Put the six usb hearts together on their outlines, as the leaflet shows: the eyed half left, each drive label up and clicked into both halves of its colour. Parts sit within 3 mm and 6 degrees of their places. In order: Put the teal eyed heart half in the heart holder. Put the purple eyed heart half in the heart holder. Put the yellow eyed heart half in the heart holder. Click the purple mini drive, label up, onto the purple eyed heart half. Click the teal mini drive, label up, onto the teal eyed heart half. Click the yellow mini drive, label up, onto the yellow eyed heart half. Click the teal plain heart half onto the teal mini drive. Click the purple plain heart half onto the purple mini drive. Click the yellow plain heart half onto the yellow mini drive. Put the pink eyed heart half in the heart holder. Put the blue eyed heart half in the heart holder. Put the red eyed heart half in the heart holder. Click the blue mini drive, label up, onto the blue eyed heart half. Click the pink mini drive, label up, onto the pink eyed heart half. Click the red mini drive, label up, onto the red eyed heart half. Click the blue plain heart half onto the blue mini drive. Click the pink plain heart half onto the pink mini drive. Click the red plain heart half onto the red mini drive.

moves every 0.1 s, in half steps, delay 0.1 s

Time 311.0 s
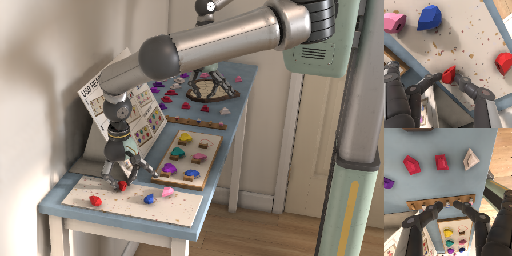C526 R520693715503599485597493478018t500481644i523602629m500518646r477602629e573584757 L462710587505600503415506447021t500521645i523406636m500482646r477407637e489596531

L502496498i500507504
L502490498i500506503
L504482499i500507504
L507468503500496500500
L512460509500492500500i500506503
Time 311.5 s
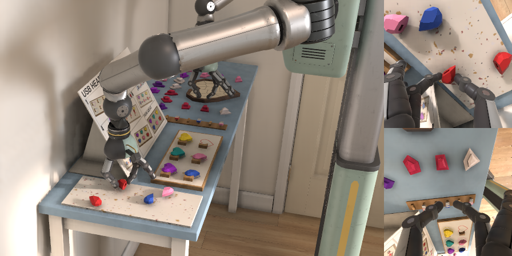C526 R520693715503599485597493478018t500481644i523602629m500518646r477602629e573584757 L462708588505600503415506447021t500520644i523416642m500482646r477411640e489595530

L527458527500482500500
L543464545500470500500e494492512
L560474566502456500500e492506527
L574482581502446500500e492518537
L582488588502440498500e492524545
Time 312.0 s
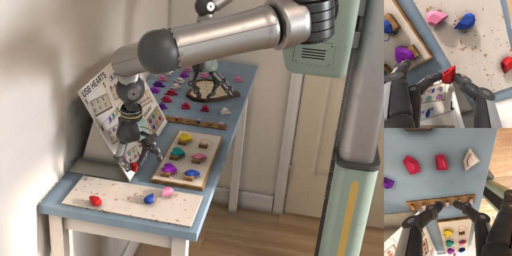C526 R520693714503599485597493478018t500481644i523602629m500518646r477602629e573584757 L471698598504600505430506429021t500520644i523422645m500482646r477411640e489593531

L585490591502438498500
L584494589502440500500
L584496589502438500500e491512584
L584500587502438500500e492506592
L585502591504438501500e499508603
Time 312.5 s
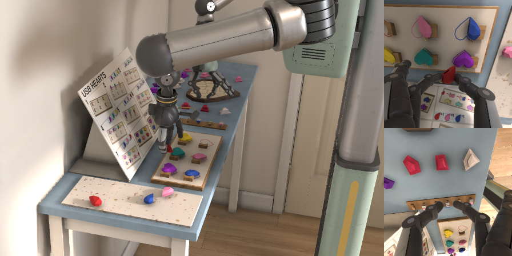C526 R520693715503599485597493478018t500481644i523602629m500518646r477602629e573584757 L493696623502600507480508402021t500520644i523422645m500482646r477411640e486600548

L584508589504438499500e508514607
L582508590502438500500e515506618
L578512581502444502500e524508613
L568514573502450502500e528502602
L553518553502460500500e528508578
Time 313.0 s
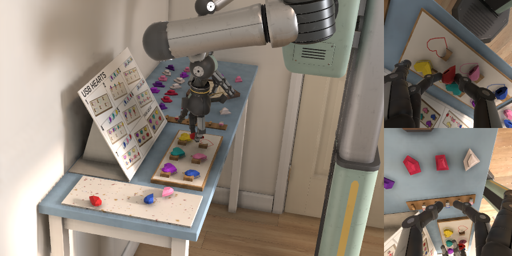C526 R520693715503599485597493478018t500481644i523602629m500518646r477602629e573584757 L516699648497600509536509407021t500520644i523422645m500482646r477411640e489602579

L535520535502474502500e524516550
L518518516502486502500
L507514503
L502506498
hold
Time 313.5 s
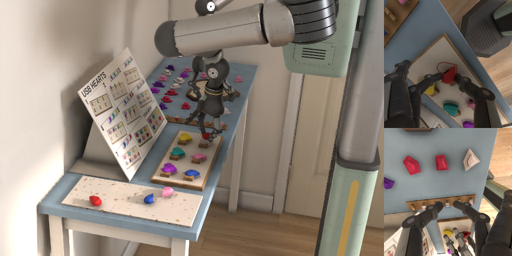C526 R520693715503599485597493478018t500481644i523602629m500518646r477602629e573584757 L524704657494599508556510418021t500520644i523422645m500482646r477411640e494605591

hold
hold
hold
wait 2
L503504497
L503510495500502500500
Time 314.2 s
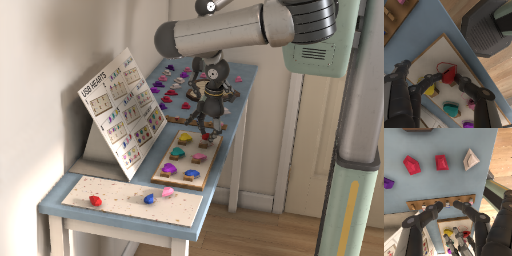C526 R520693715503599485597493478018t500481644i523602629m500518646r477602629e573584757 L524704657494599509556510417021t500520644i523422645m500482646r477411640e494605591

L503514495
L501514496500502500500
L501510496
L501506496t500492497m500512496
Lt500497499m500504499
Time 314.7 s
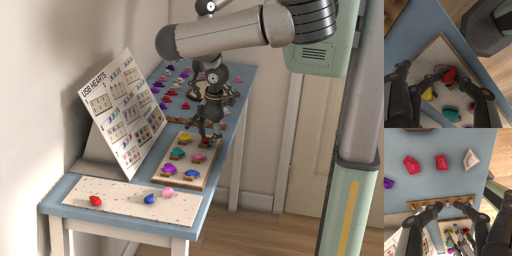C526 R520693715503599485597493478018t500481644i523602629m500518646r477602629e573584757 L524707656495599509554510417021t500520644i523422645m500482646r477411640e495607591

Lt500501500m500499500
hold
Lt500502500
Lt500502500m500500499
Lt500505500m500498499
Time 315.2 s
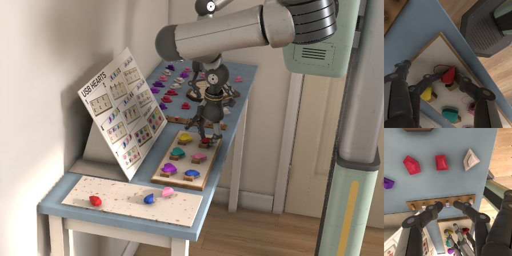C526 R520693715503599485597493478018t500481644i523602629m500518646r477602629e573584757 L524708656495600509554510417024t500521644i523422645m500479647r477411640e495607590

Lt500506501
Lt500506501m500498500
Lt500506501
hold
Lt500505501
Lt500505501
L503500497500502500500
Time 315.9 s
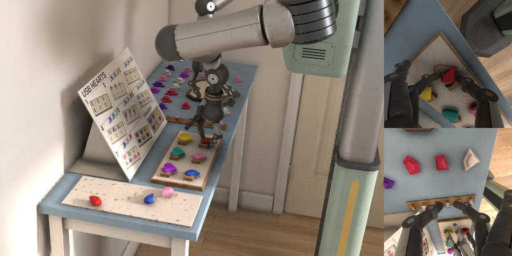C526 R520693715503599485597493478018t500481644i523602629m500518646r477602629e573584757 L524708656495599508554510417030t500525644i523422645m500477646r477411640e495607590

L506500499500506500500
L512500499500514500500
L518500498500522500500
L518500496500526500500t500503501
L517500492500524500500
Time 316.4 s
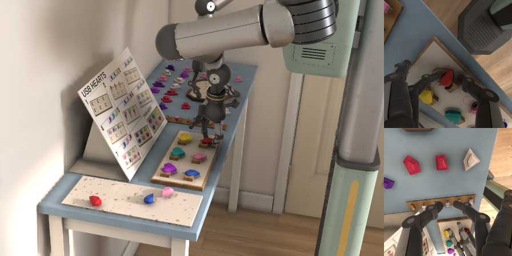C526 R520693715503599485597493478018t500481644i523602629m500518646r477602629e573584757 L527708656496600509544510410032t500527644i523422645m500477646r477411640e495607591

L512500489500516500500t500502501
L505500487500512500500
L495500487t500501501
L489500488
L489500488t500500501
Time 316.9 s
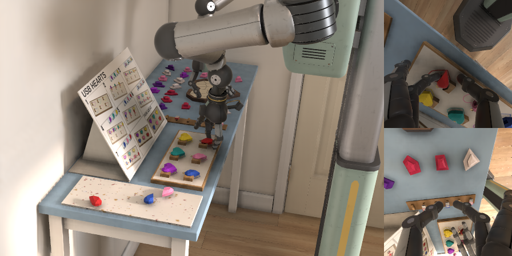C526 R520693715503599485597493478018t500481644i523602629m500518646r477602629e573584757 L527707654497600509532509406032t500527645i523422645m500477646r477411640e494606590

L491500490
Lt500500501
Lm500501500
L500500502
L501500506e503494512
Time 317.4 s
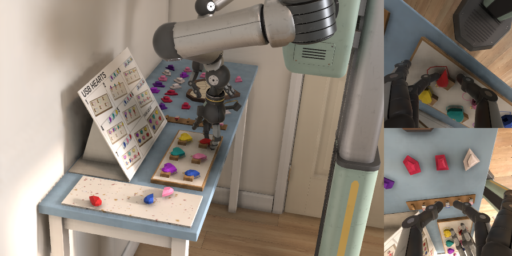C526 R520693715503599485597493478018t500481644i523602629m500518646r477602629e573584757 L526707653497600509533509406033t500526645i523422645m500476646r477411640e493606588

L503500505t500499500
hold
Lt500498499
hold
Lt500498499
hold
Lt500499499
hold
Li500497499m500499500r500498499
